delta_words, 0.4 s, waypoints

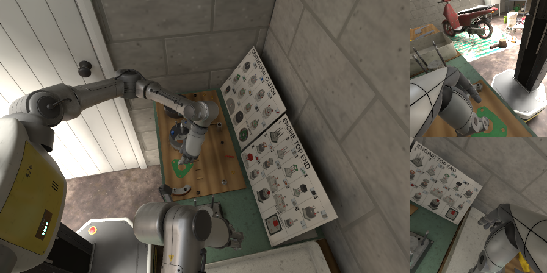R 32 697 168, 0 100 0, 100 0 7, 104, tips 9 -10 133, 25 112 135, 7 113 135, -11 113 131. L -78 924 547, -38 91 12, 5 -11 99, 18, tips 15 -27 134, 17 -75 135, 7 -47 77, -11 -44 71. Base. Camera 1041, 2 82 57, 100 -2 0

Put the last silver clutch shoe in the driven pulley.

R near 1 tipaway 0 L left 5 down 47 near 120 tipaway 1 cw 1 open 1t499500500i500500500m500500502r500500500 B500500500
